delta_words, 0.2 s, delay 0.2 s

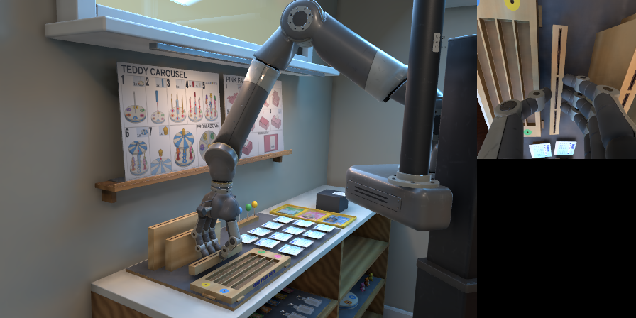R -48 425 1097, -4 100 3, -83 -5 56, 16, tips 0 -20 174, 30 19 177, 0 19 177, -30 19 177. Base. Camera 478, 0 14 99, 100 -3 0

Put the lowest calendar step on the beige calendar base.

R up 17 away 1 close 15t500518492i500489496m500489496r500489496 B500500500
